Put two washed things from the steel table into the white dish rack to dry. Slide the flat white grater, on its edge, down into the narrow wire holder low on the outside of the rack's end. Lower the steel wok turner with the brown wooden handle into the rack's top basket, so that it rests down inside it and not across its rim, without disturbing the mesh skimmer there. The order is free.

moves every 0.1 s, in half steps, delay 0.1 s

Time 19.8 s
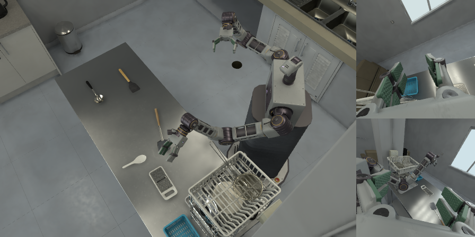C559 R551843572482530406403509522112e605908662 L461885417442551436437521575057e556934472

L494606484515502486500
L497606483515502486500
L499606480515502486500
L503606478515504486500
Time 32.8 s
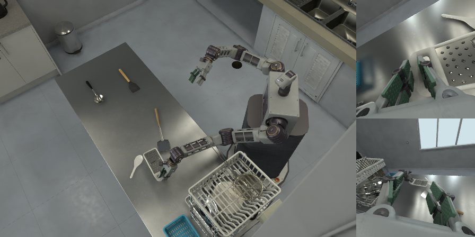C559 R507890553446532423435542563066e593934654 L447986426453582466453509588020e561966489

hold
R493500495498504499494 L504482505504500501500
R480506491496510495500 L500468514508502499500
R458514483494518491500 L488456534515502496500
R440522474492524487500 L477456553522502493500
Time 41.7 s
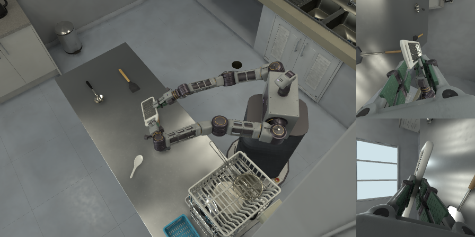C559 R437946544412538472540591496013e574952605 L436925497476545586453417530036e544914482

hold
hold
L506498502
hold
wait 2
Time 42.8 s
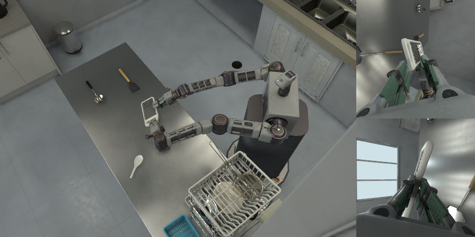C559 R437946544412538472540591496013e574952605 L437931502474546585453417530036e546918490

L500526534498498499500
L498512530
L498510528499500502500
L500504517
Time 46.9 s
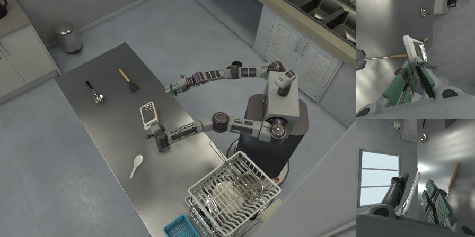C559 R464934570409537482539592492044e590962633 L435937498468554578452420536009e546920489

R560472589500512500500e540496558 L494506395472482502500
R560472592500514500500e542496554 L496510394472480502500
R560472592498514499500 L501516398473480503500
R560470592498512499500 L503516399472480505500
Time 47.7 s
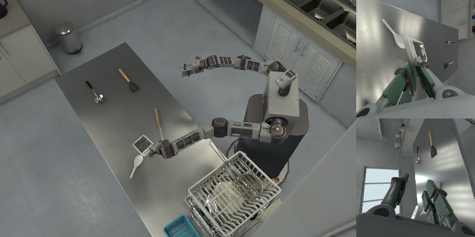C559 R489923607407538499537592485044e611960655 L434944455447575539444435551009e546929486

R542478562500508500500 L525532412477480515500e515546520
R530484544500506500500 L528536419476482517500
R518490527 L532540424477482518500
R509494511 L535544429479482519500
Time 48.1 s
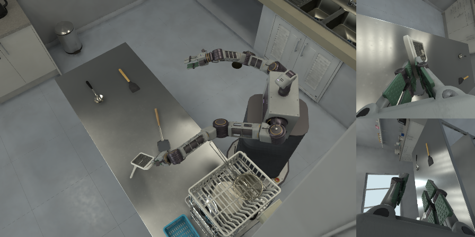C559 R496920618407537503536592483044e617958660 L438951439436574520443437553009e549937489

L534544438481482521500
L530544450482486519500
L523540467485490514500e530562506
L514534480490492510500e529564491
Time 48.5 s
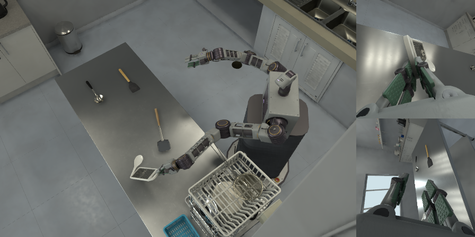C559 R497919620407538504536592482044e618958661 L445961425425566501445437555009e555950495

L506522492e519546487
L502508497498498503500
L502498497499500502500
hold
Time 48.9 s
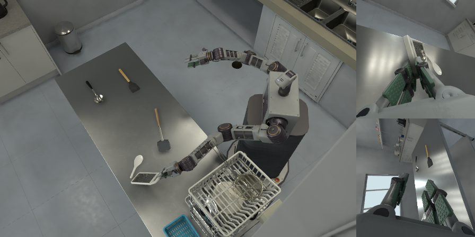C559 R497920620407538504536591482044e618958661 L447966423422563495446437556009e559960494

hold
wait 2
R502498497 L500498500
hold
L501496498
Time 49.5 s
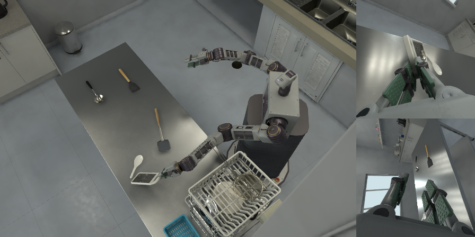C559 R497920620407538504536592482044e618958661 L446966423422563495446437556009e559960494

R501496498
hold
R503496500 L500500500
L493510503
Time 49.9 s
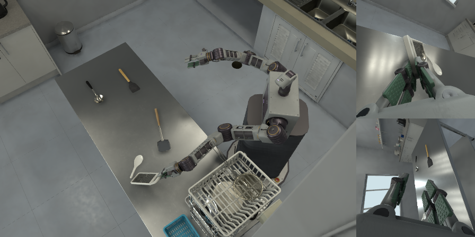C559 R497920619407538504536591482044e618958661 L446966423422563495446437556009e559959494

L487520505
L478520507
L473514508499498502500
L470506511
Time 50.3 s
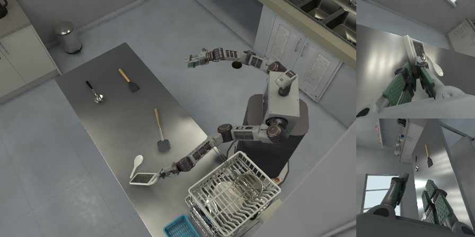C559 R497920620407538504536592482044e618958661 L442970424422563495446438556009e559960493

L469500512
L467496511
L467496511
L468496514
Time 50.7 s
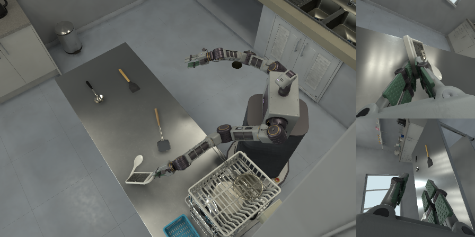C559 R497919620407537504536592482044e618958661 L434971427422562494446438556009e557958490

L470498515
L471498516
L474496519
L477496523
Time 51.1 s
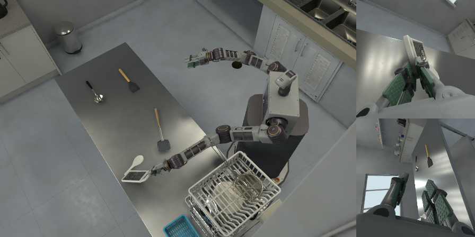C559 R497920620407538504536592482044e618958661 L427971430422562494446437556009e555955488

L479494522
L486488517
L495478507
L510458493
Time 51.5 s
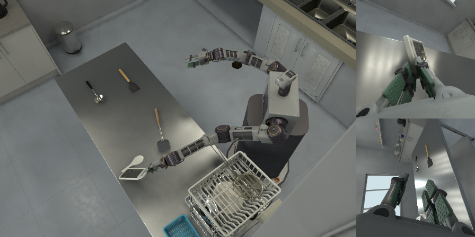C559 R497920620407538504536591482044e618958661 L424970434422562494446438556009e554954488

L522444483
L523446482
L518460486
L510476490
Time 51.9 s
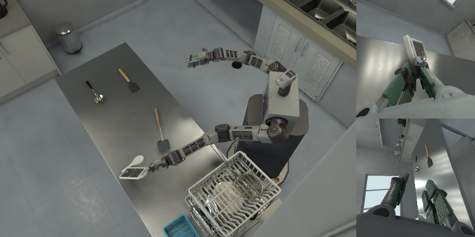C559 R497919620407537504536592482044e618958661 L427961431422562494446437556009e553952488

hold
hold
hold
hold
Le495486504
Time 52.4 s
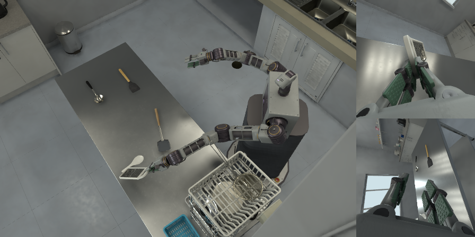C559 R497920620407538504536591482044e618958661 L427959430422562494446438556009e553951488

Le491468516
Le491460520
Le490460517
Le493460517
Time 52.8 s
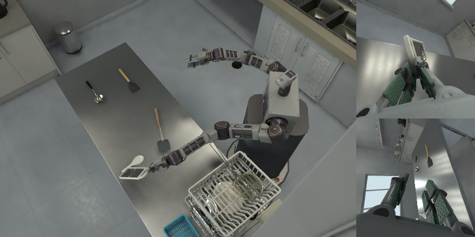C559 R497920620407538504536592482044e618958661 L427959430422562494446437556009e552944493

Le492462511
Le494458513
Le491456509
Le493458507
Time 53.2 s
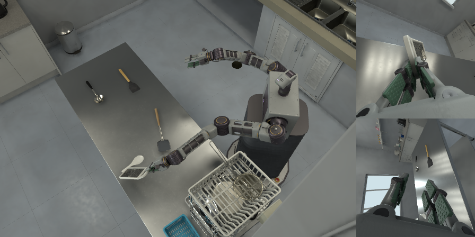C559 R497919620407537504536592482044e618958661 L427959430422562494446438556009e551935496

Le494458505
Le493458503
Le494458501
hold
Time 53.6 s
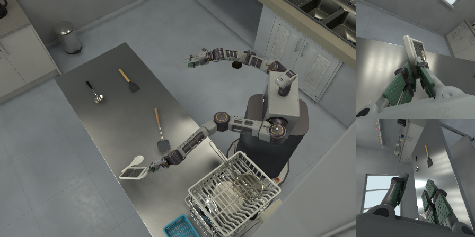C559 R497920620407538504536592482044e618958661 L427959431422562494446438556009e550926498

L503494500
hold
hold
hold
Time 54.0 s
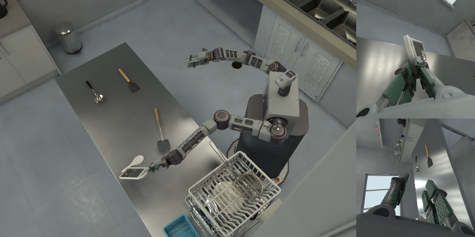C559 R497920620407538504536592482044e618958661 L427959431422563494446438556009e550925499

L504482498497500498500
L505468496491500491500e496484492
L508456496485498487500e496480495
L511456495480496483500
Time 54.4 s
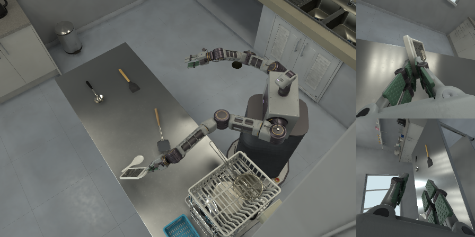C559 R497919620407537504536592482044e618958661 L428954430426566490442445560009e550922499

L513456492474494481500
L513454489471496479500
L514458488472496478500
L515460486472498478500
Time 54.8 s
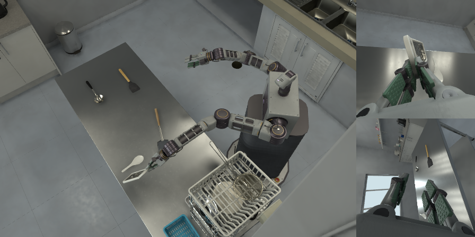C559 R497920620407538504536592482044e617958661 L430945429438574473433467566009e549921498

L516462484472500478500
L516462484470502476500
L516464484471502475500
L517466483473504476500
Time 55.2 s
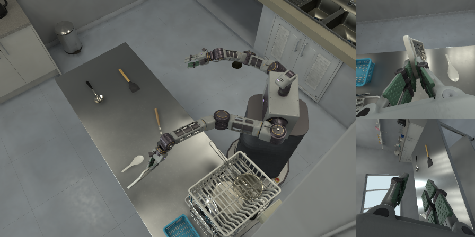C559 R497920620407537504536592482044e617958661 L432939426449576459430491571009e548920496

L518468481476506475500
L517468483477506474500
L518468481475506473500e489482467
L518470481475508473500
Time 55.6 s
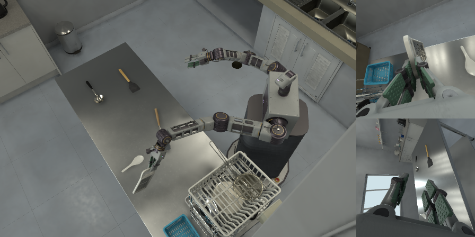C559 R497920620407538504536592482044e618958661 L435933423463576447433518572009e547918491

L519470479477510474500
L519474479480510473500
L521472478481510472500
L519472479482510470500
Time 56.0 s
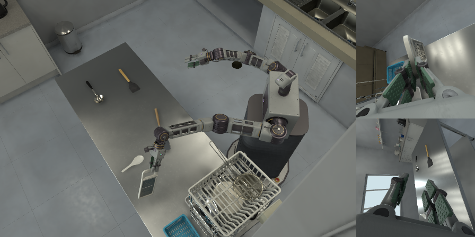C559 R497920620407537504536592482044e618958661 L439927418476572436447545571009e545915485

L521476478482512470500
L521476478482514470500
L523478477483512468500
L523478477485512470500
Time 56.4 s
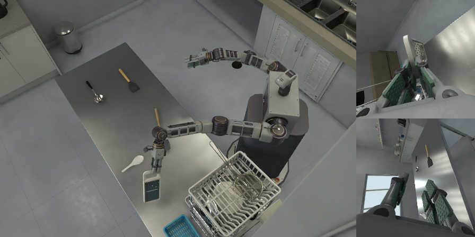C559 R497920620407538504536592482044e618958661 L443923413486568428466565568009e544914480

L522480476485512470500
L522480476486514468500
L523480477487514466500
L523482477489512467500
